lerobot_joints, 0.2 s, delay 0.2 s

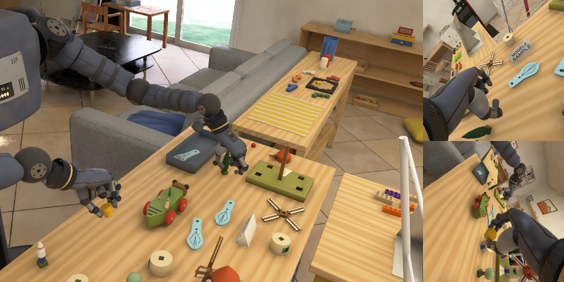R joints 69 62 -83 123 67 -34 -15, 488 -127 150, 39 9 -92, 25 95 20, 23, tips 15 28 124, 24 67 125, 6 66 125, -10 43 56, -22 42 51. L joints 50 30 -37 74 39 -68 14, 691 256 91, -1 1 -100, -99 14 1, 21, tips 17 -22 107, 17 -73 107, 6 -44 74, -10 -41 66, -21 -39 59. Torso joints 701. Camera 912 -781 781, -24 84 -49, 94 33 11
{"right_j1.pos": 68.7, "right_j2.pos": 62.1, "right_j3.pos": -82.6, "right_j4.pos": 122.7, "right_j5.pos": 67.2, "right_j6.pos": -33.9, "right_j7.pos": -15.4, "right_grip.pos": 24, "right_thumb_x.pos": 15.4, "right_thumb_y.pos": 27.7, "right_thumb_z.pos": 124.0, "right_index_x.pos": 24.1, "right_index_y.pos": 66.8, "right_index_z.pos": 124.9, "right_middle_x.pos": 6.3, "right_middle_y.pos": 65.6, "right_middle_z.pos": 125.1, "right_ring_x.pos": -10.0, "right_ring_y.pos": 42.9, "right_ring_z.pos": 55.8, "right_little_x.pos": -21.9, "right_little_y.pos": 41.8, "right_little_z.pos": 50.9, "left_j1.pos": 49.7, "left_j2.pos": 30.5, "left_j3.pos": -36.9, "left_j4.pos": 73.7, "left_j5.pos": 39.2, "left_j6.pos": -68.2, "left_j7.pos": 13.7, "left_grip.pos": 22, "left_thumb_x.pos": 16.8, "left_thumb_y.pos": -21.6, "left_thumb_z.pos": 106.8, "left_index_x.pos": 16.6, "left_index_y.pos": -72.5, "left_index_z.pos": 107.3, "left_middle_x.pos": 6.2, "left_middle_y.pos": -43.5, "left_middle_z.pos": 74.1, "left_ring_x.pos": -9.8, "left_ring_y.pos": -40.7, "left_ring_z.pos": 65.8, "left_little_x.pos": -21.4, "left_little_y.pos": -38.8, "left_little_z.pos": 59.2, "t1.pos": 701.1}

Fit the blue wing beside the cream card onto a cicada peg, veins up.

{"right_j1.pos": 68.7, "right_j2.pos": 62.1, "right_j3.pos": -82.6, "right_j4.pos": 122.8, "right_j5.pos": 67.2, "right_j6.pos": -33.9, "right_j7.pos": -15.3, "right_grip.pos": 9, "right_thumb_x.pos": 16.9, "right_thumb_y.pos": 45.9, "right_thumb_z.pos": 118.8, "right_index_x.pos": 22.3, "right_index_y.pos": 56.2, "right_index_z.pos": 121.8, "right_middle_x.pos": 5.4, "right_middle_y.pos": 58.5, "right_middle_z.pos": 122.6, "right_ring_x.pos": -10.3, "right_ring_y.pos": 42.4, "right_ring_z.pos": 56.0, "right_little_x.pos": -21.3, "right_little_y.pos": 40.9, "right_little_z.pos": 51.5, "left_j1.pos": 50.0, "left_j2.pos": 21.1, "left_j3.pos": -39.6, "left_j4.pos": 59.9, "left_j5.pos": 29.6, "left_j6.pos": -59.7, "left_j7.pos": 20.1, "left_grip.pos": 22, "left_thumb_x.pos": 15.9, "left_thumb_y.pos": -21.2, "left_thumb_z.pos": 106.2, "left_index_x.pos": 16.2, "left_index_y.pos": -72.5, "left_index_z.pos": 107.2, "left_middle_x.pos": 6.2, "left_middle_y.pos": -43.5, "left_middle_z.pos": 74.2, "left_ring_x.pos": -9.8, "left_ring_y.pos": -40.7, "left_ring_z.pos": 65.8, "left_little_x.pos": -20.7, "left_little_y.pos": -38.9, "left_little_z.pos": 58.5, "t1.pos": 701.1}
